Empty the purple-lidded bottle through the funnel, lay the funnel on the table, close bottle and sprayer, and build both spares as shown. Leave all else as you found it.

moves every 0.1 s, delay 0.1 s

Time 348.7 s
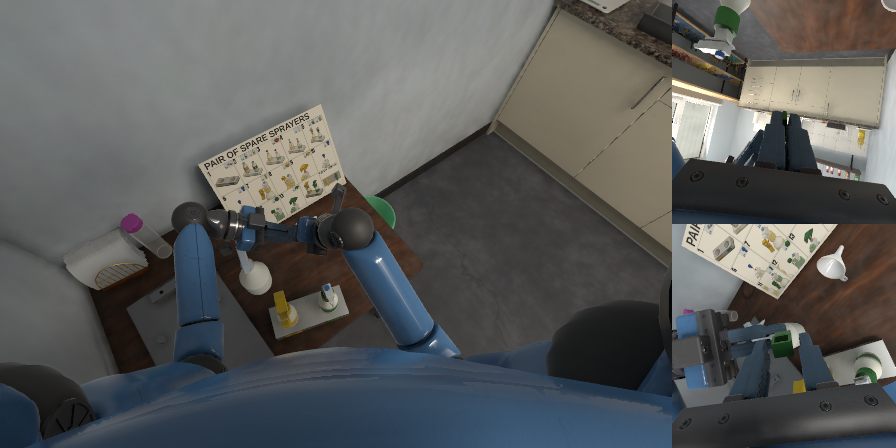C561 R479667334451580535587549508021e553649254 L476675337586550509488503599007e444648253

hold
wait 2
R500500500500500500490 L500500500500500500515
hold
hold
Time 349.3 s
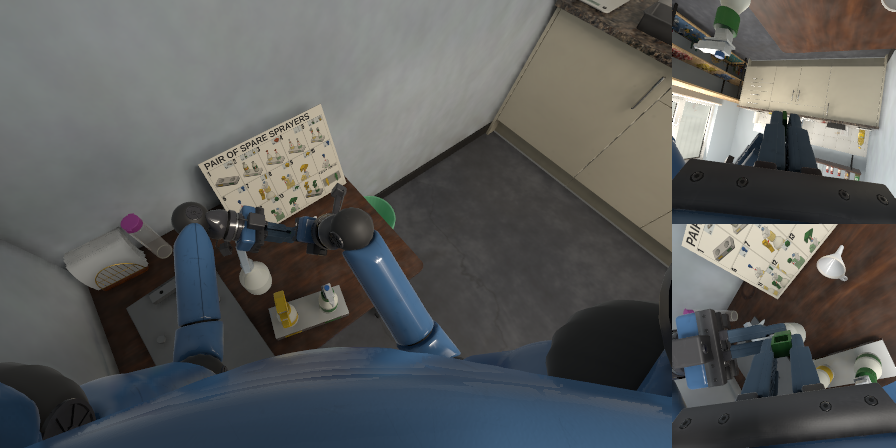C561 R479667334451580535587549508019e553649254 L476675337586550509488503599009e444648254

hold
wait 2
L499499499
L496497499
L492495498500500500503
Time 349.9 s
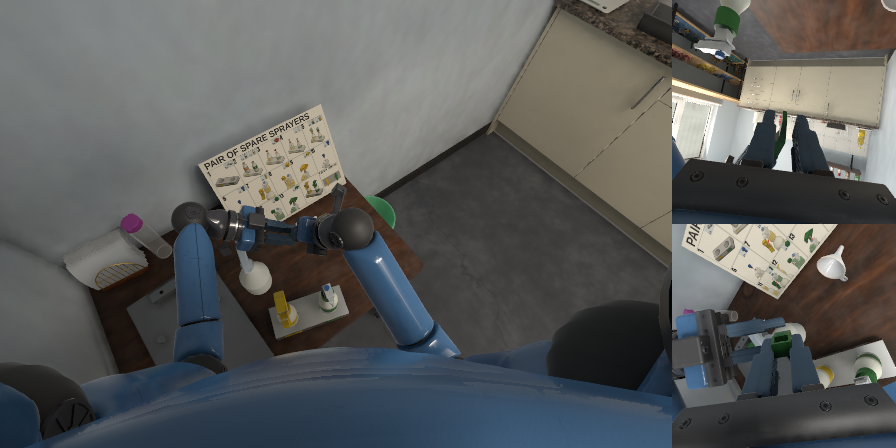C561 R479667334451580535587549508019e553649254 L476675336586550509488503599022e444648253

L487493495500501501500
L488496487501502502519
L494502477503504503500
L504510466503505505527
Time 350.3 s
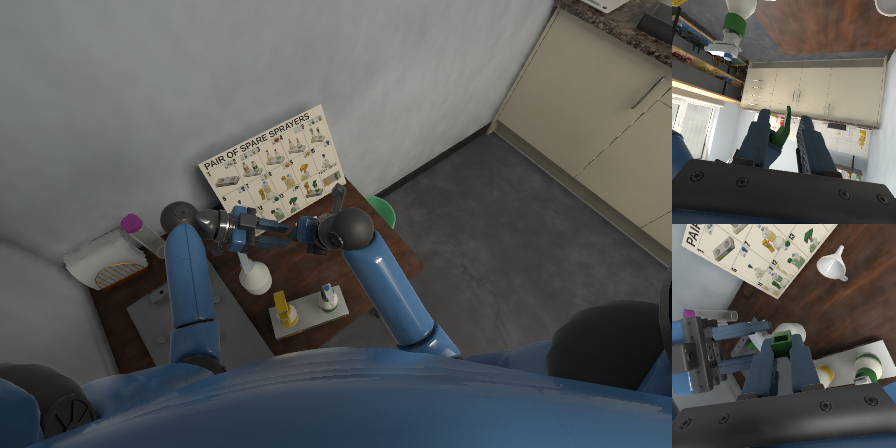C561 R479667334451580535587549508019e553649254 L471673334586551508489502599039e444648252

R502499499 L516519458503507507500
R507500501499499499500 L526528458503512509531
R516501503498499497500 L530533464502518511500
R529503504497499496500 L528534474501521512514
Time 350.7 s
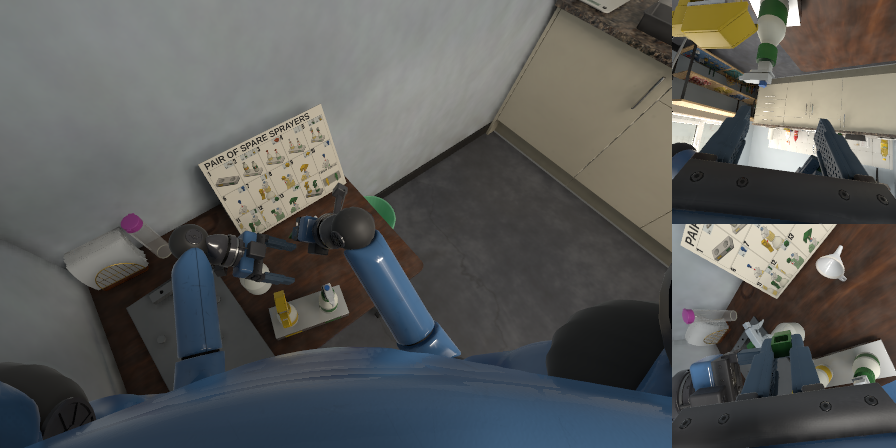C561 R481667334451581534587549508019e553649254 L477681318580559501501497600080e448649239

R542505504496498494500 L523533486500522512500
R551508499495498492500 L517526496500519510500
R557511490494500490500 L510517502500513507500
R556514478494500489500 L504509503500508504500
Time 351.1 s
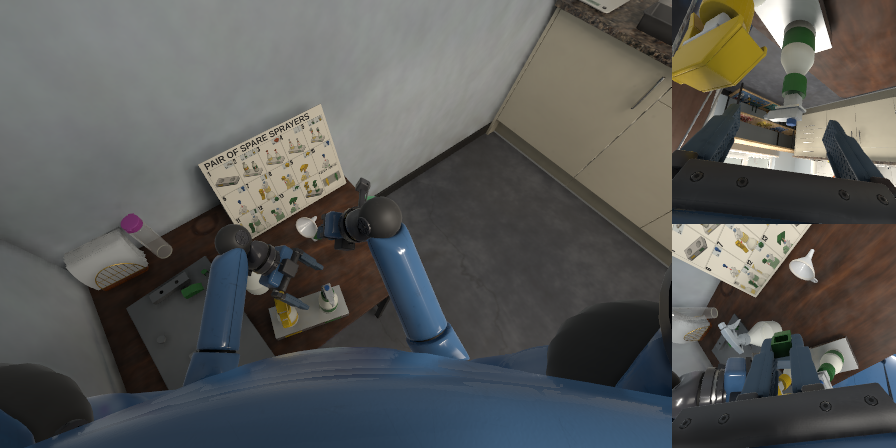C561 R497669335458586528590542508019e555649251 L488695310566572478532499595094e447649243

R549517466494499489500 L501503500
R537522457494497489500
R522527452494495489500
R507529452494493489500
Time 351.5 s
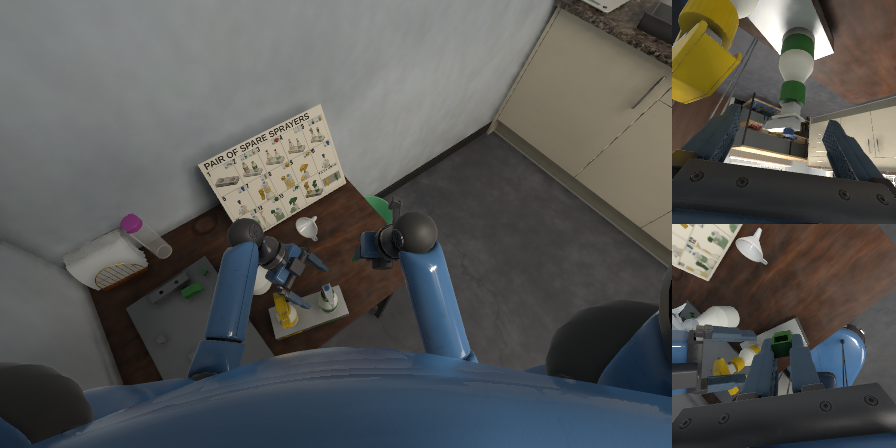C561 R518677322471594520596528507019e559648238 L489697311562574474539500592094e447649246

R494530455494491489500 L500500501
R483530461494489490500
R475528468494488491500
R471525475495488491500
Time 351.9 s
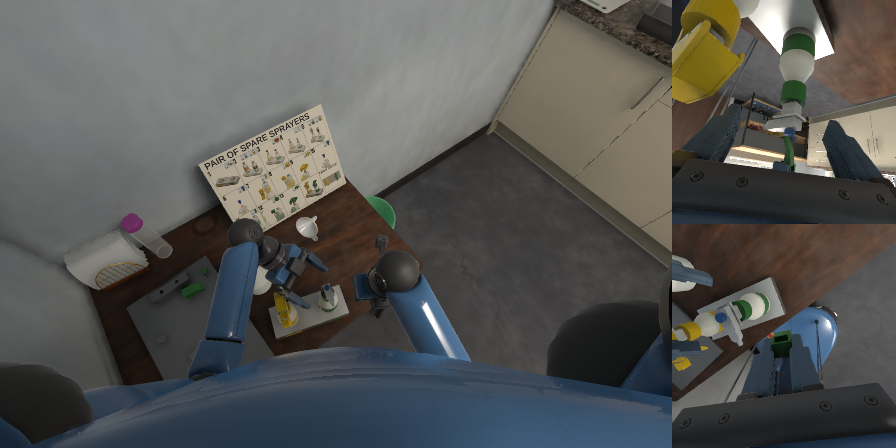C561 R517690303485599509598513518019e568646231 L489697311562574474539500592094e448649247

R470521482496489492500
R473516488496491494500
R480510494497494496500
R488505498498497498500
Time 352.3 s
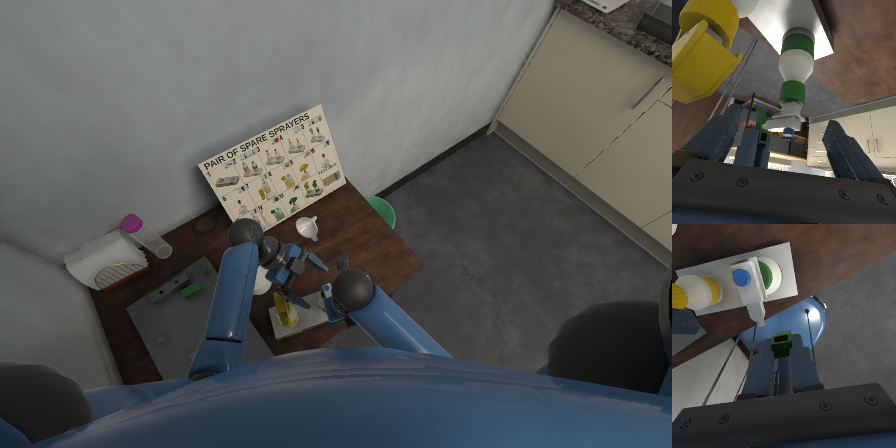C561 R505700294497600502594502533019e567647241 L489697311562574474539500592094e448649246

hold
R499500499500500500500
hold
hold
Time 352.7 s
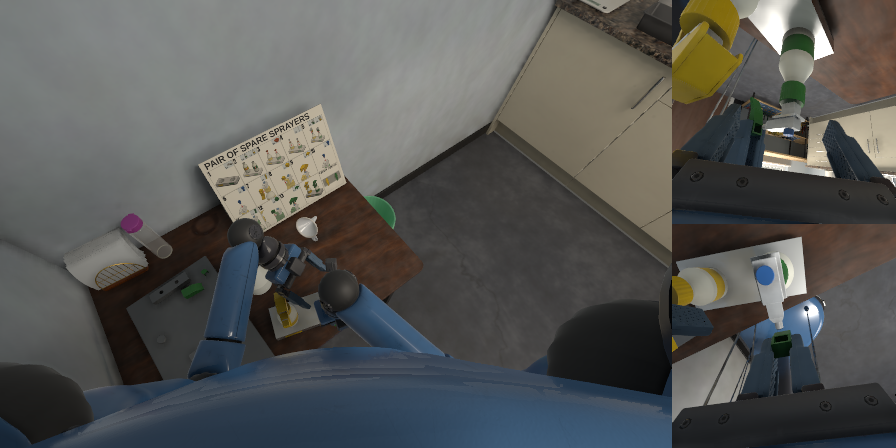C561 R502701293500600500593500536019e565648244 L489697311562574474539500592094e448649246

R500499501
R500499502
R499499503500499500500
R499499504500499499500
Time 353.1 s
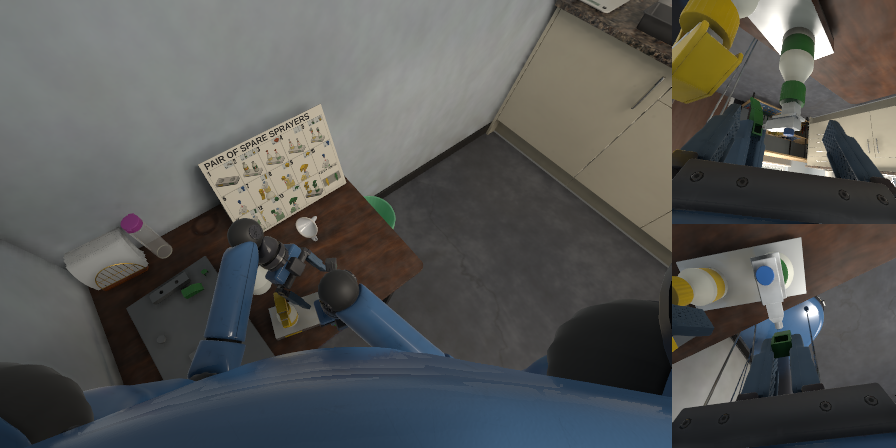C561 R502701293500600500593500536019e565648244 L489697311562574474539500592094e448649246

R499499505
R498500507
R497500508501499500500
R496500509
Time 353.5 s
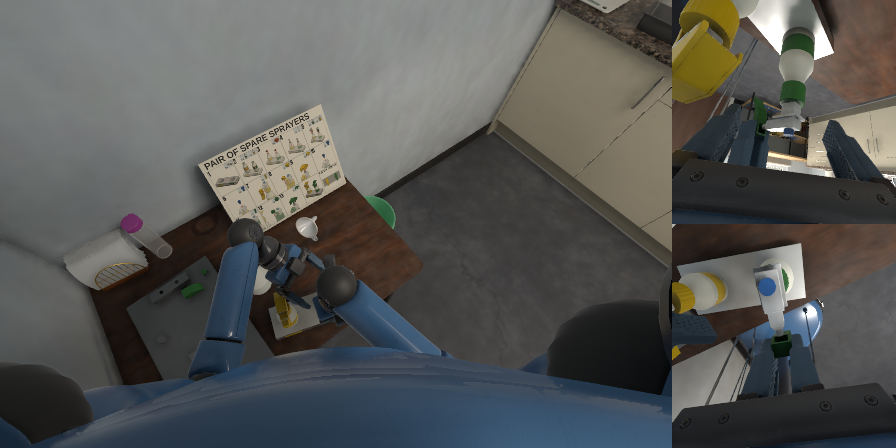C561 R502701296500600500593500536019e563648245 L489697311562574474539500592094e448649246

R496500510
R496500510
R496500509
R497500508
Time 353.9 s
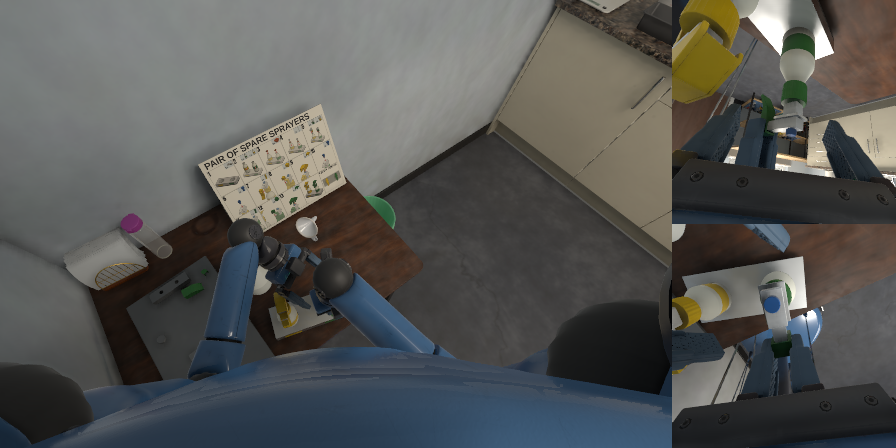C561 R500701300500600501593499537019e560649247 L489697311562574474539500592094e448649246

R498500506
R499501503
R499500502
hold
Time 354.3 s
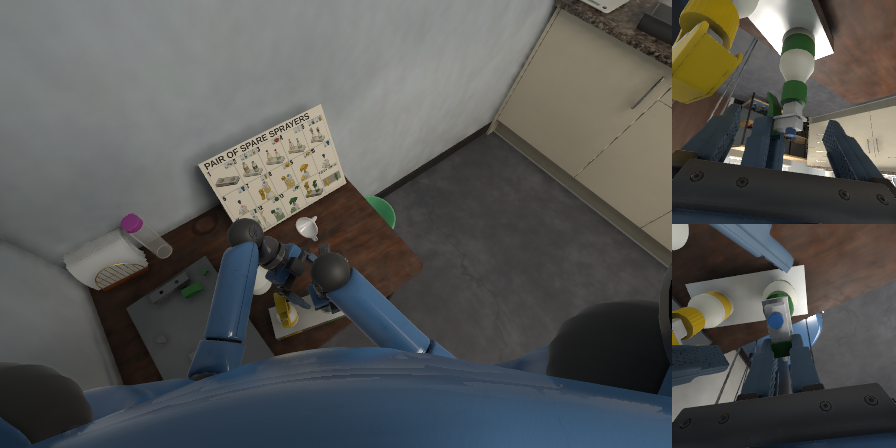C561 R499701303500600501593499537019e558649249 L489697311562574474539500592094e448649246

R500500499
R501501498
R501501498
R501501498
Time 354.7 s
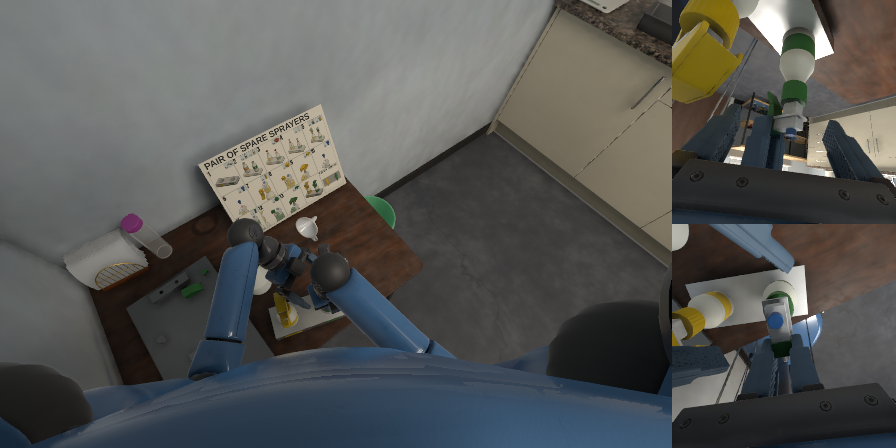C561 R499701302500600501593499537019e558649249 L489697311562574474539500592094e448649246

hold
hold
R500500500
hold
R500500500500500500514
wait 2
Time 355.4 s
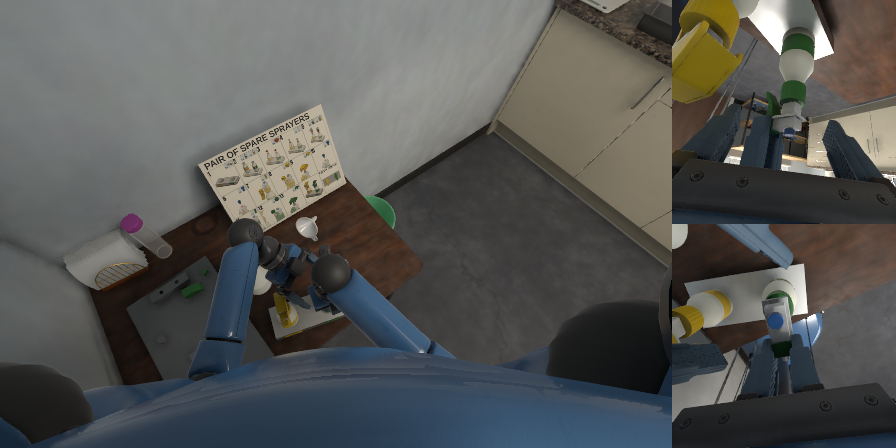C561 R499701302500600501593499537019e558649248 L489697311562574474539500592094e448649246

hold
hold
hold
R500499500 L499500501500500501494
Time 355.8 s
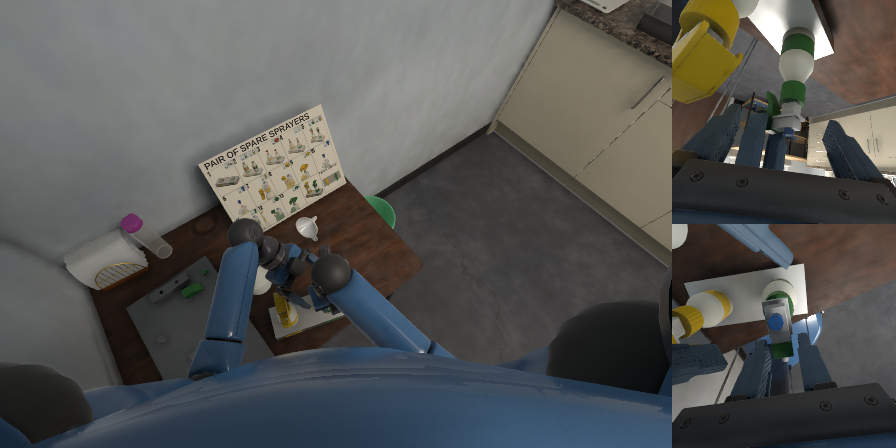C561 R499702302500600501593499537033e558649248 L489697311562574474539500592094e448649246

R500496500 L495500506501500502500
R500492500500501500503 L491500514503500504476
R500487500500503500500 L483500527505501507500
R500483500501506501517 L476499538507501510464
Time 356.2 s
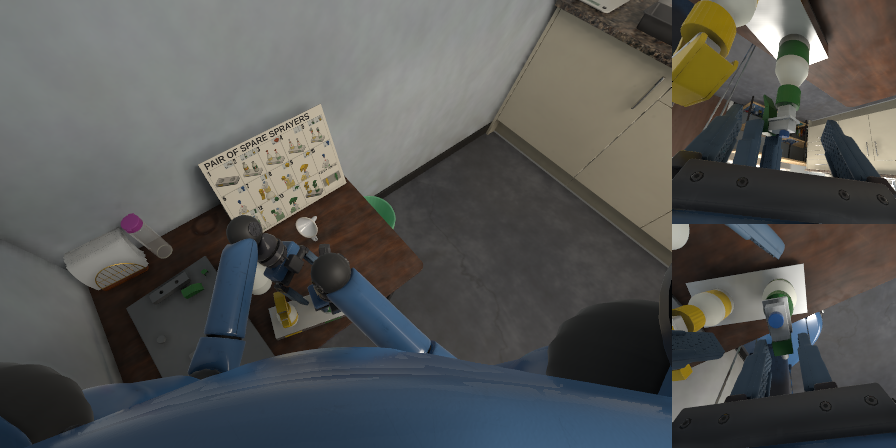C561 R499699302500600501593499536033e558649249 L486697315558578476539499592075e448648251

R499482501502513504500 L469497548508501512500
R499483501502522507540 L464496553509500513477
R499487502502530511500 L459494553509500513500
R499491502501536513540 L456494549509500512497
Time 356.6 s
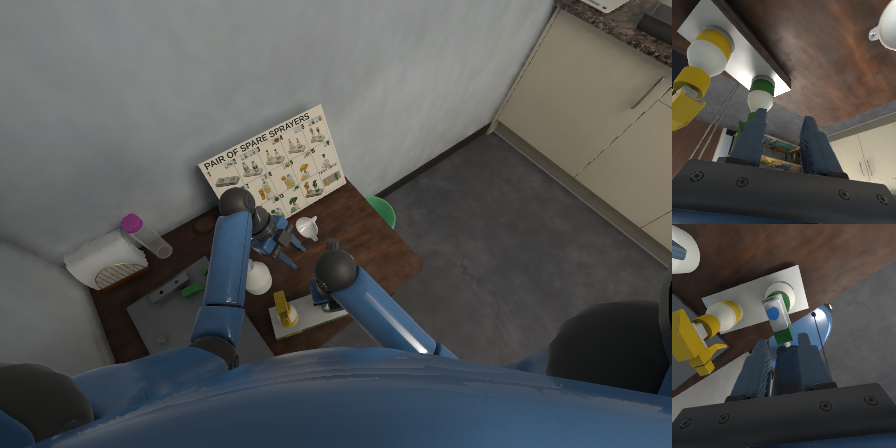C561 R499692302495600504598504517033e560649247 L473696333545588484540496591033e447646263

R500493502500539515540 L450496542508500512500
R501494502498539517540 L445499534507500512500
R501494502495538519534 L440503523506501511500
R501495502493537520500 L437508512505502510500
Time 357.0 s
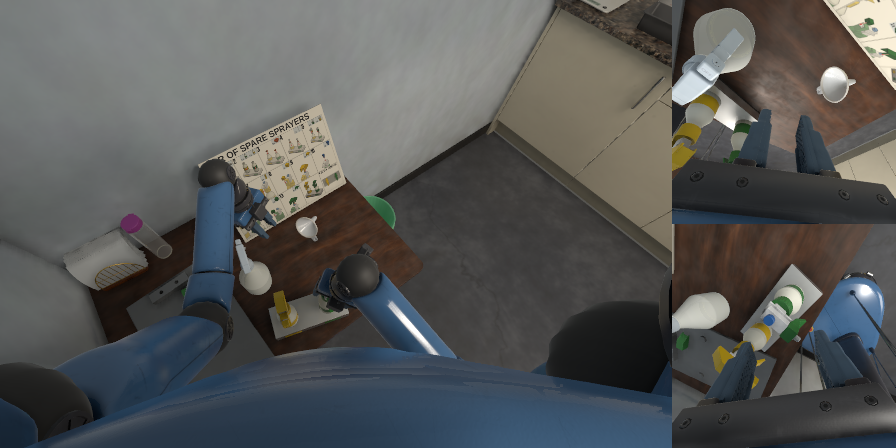C561 R499689303474596512585529455081e568647237 L448695353527596495542493590030e442641277

R502496502491537521500 L437514500503502508500
R503497503489536522500 L439519491502502507500
R503498503486534522500 L442524482502503507500
R504498502484533522500 L446529476501504507500
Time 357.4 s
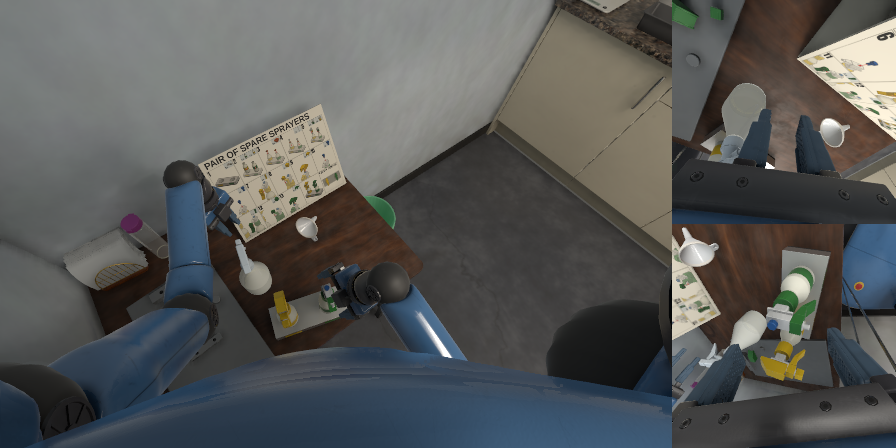C561 R500687305455588518543538418094e570644228 L424700353517599498545494589030e436640277

R505499502483532522500 L452536474500504507500
R505500503482531523500 L458540474501504507500
R504501503480529523500 L467541477501503507500
R505502502478528523500 L476538482501503506500
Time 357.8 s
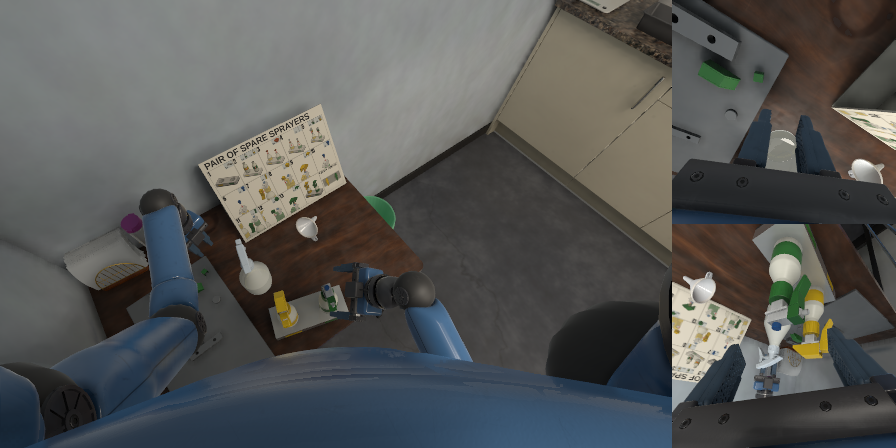C561 R502687306437574523486518403094e568641218 L403715343507600498551497586030e432642273

R505502502477527524500 L486529488501502505500
R505503502476526524500 L493520493501501504500
R506504502475525523500 L498510497
R506504501475524523500
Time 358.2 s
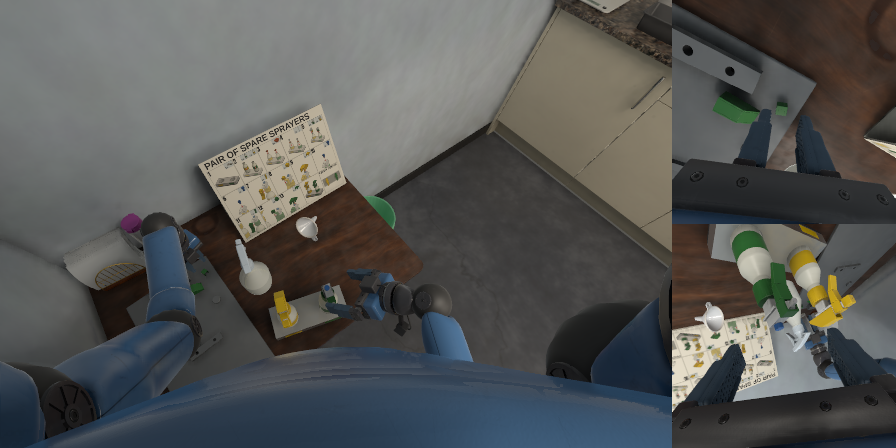C561 R504688307424558529449473418094e561640212 L396728337500600499554500584030e431642271

R505505501474523524500
R504506500473523525500
R504507500473522525500
R504508499473520526500
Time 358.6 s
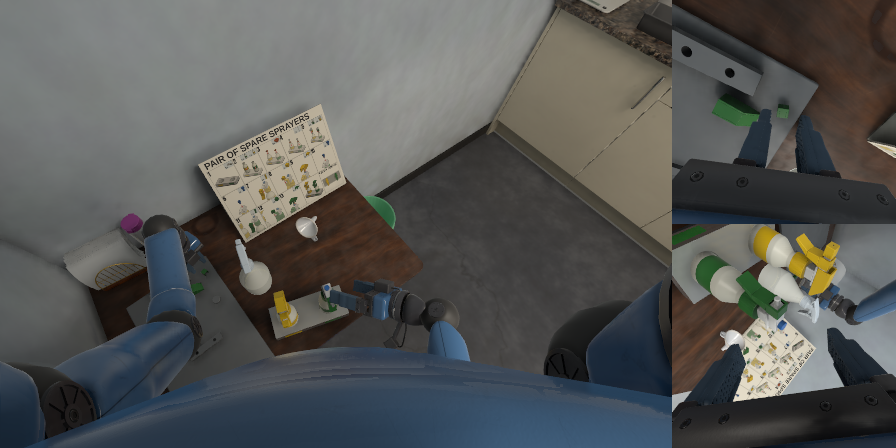C561 R506690307417542537445427460094e554639210 L396729337500600500554500584030e431642271

R504508498473519527500
R504509498473517527500
R503510496472516528500 L500500500
R502509495472515529500
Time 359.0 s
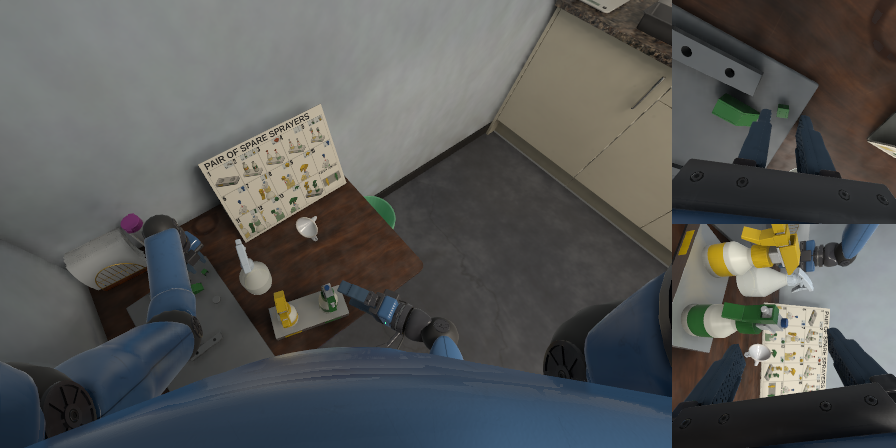C561 R508694307416524549481403516094e550639210 L396729337500600500554500584030e431642271

R501509493473512530500
R500509492473510530500
R500509491473508531500
R499508489474506533500
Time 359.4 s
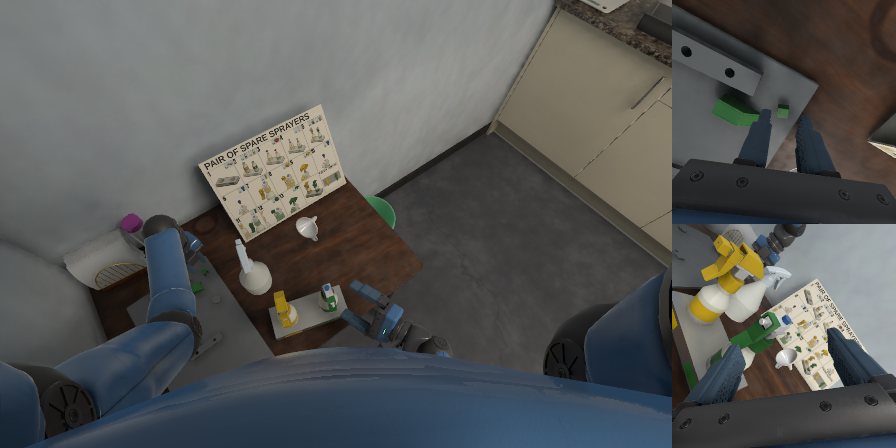C561 R508698304418510556524417551094e550639211 L396729337500600500554500584030e431642271

R498507487474504533500
R498506487475501533500
R499505487478499530500
R499503489482498525500
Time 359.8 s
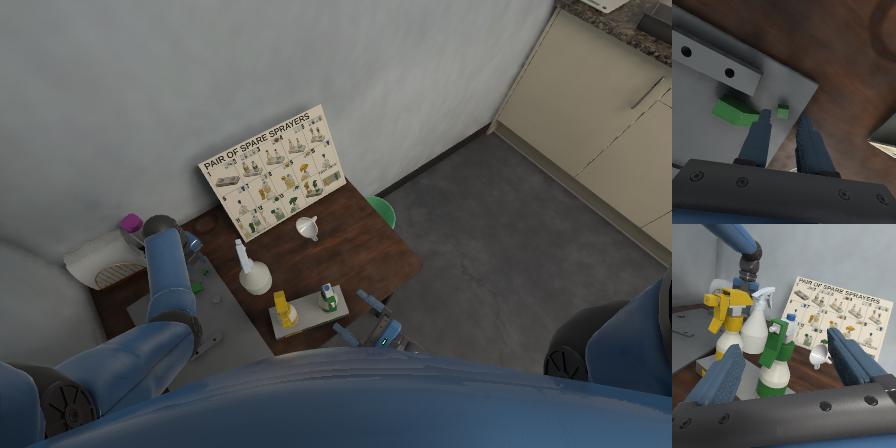C561 R508701299421493560559465573094e554641215 L396729337500600500554500584030e431642271

R499502492487498518500
R499501495492498511500
R499500498497499505500
hold
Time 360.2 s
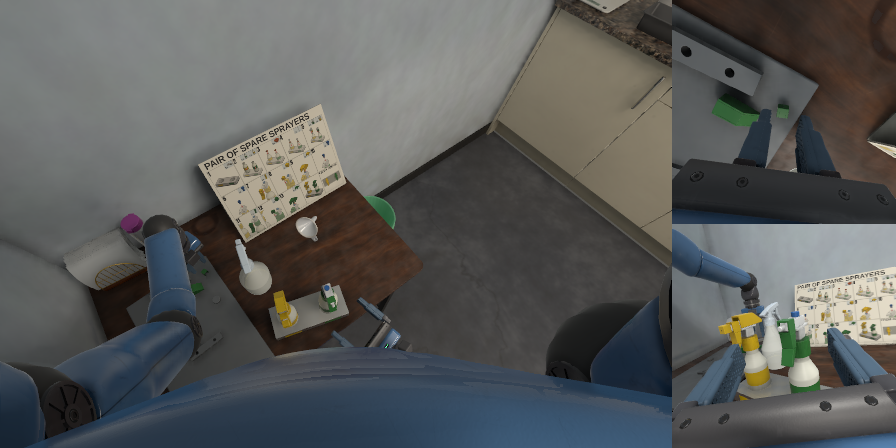C561 R507702295422483561562499579094e560643220 L396729337500600500554500584030e431642271

R500500500500500500500
hold
hold
L500502500
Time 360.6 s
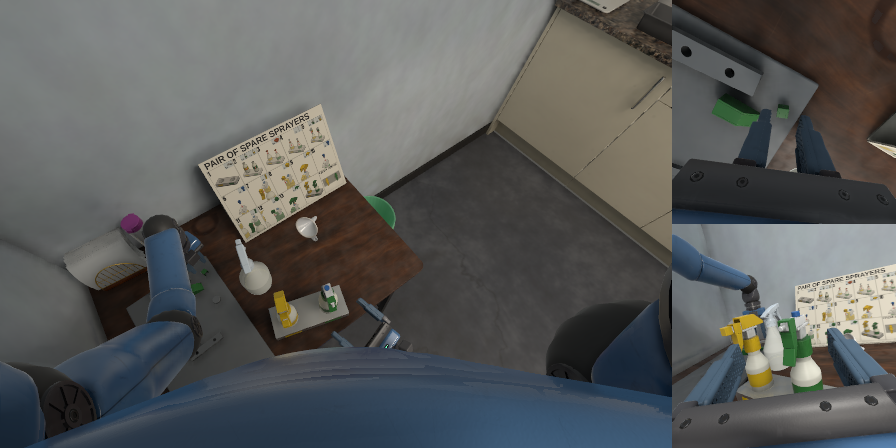C561 R507702295422483561562500579094e561643220 L396729337500600500554500584030e431642271

L500506500500499500500
L500511500500498500500
L499515500501498500500
L499517500501498500500
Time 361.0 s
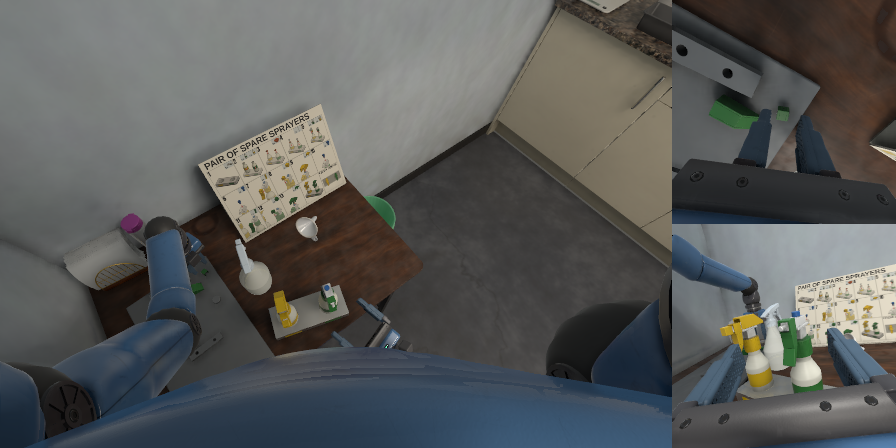C561 R507702295422483561561500579094e560643220 L396731337500600500553501585030e430642272

L500518499
L500515499500499500500
L500510500
L500506500
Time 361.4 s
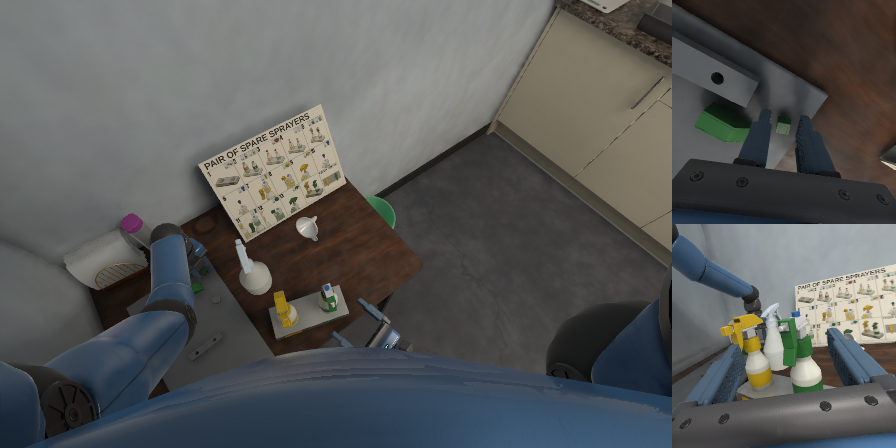C561 R507702295422483561561500579094e561643220 L395740337500600500551500586030e428639277

L500503500
L500502500
hold
hold
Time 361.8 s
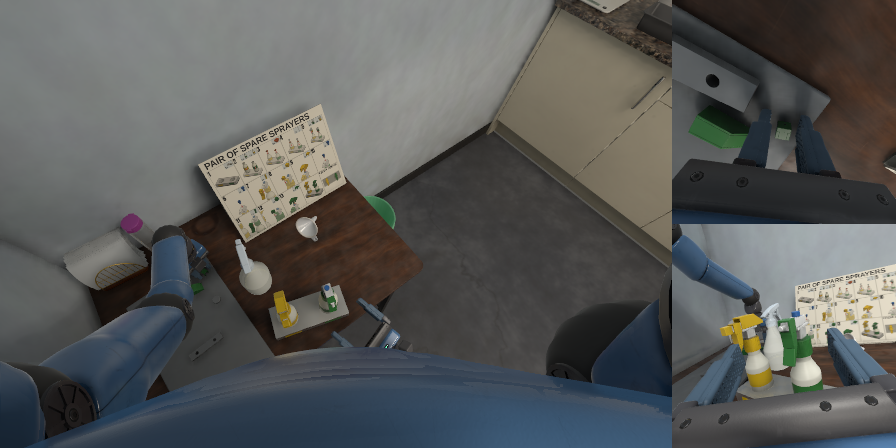C561 R507702295422483561561500579094e560643220 L395741337500600500551500586030e427639278

L500499500500500500479
hold
hold
hold
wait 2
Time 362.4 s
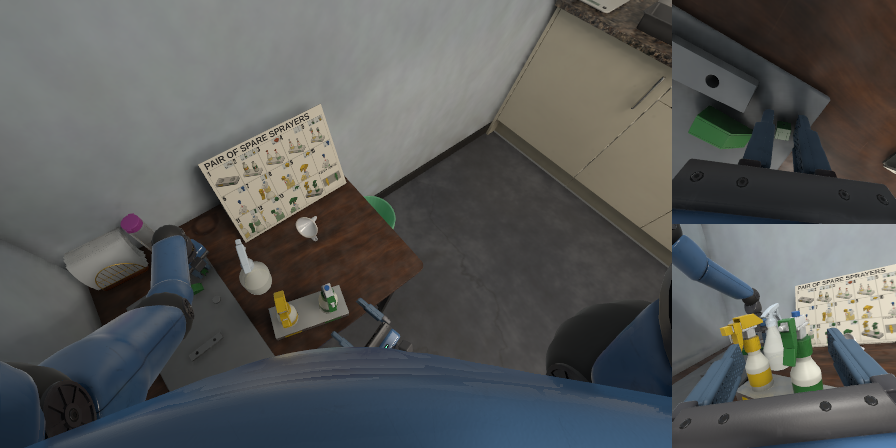C561 R507702295422483561561500579094e560643220 L395741337500600500551500586017e427639278

hold
hold
L500496500
L500491500500499500500
L501484499500497500500
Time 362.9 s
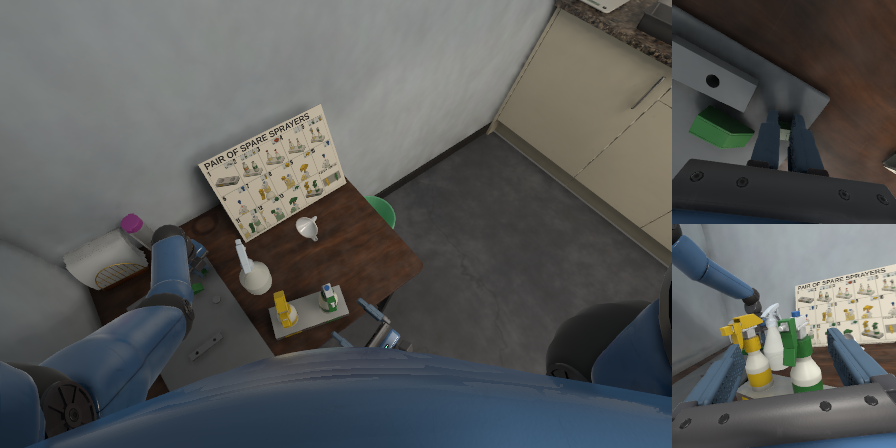C561 R507702295422483561561500579094e560643220 L395740337500600500551500586015e427639277

L501475498500493500500
L502466494500488500500
L504460490500483500500
L508457485500479499500
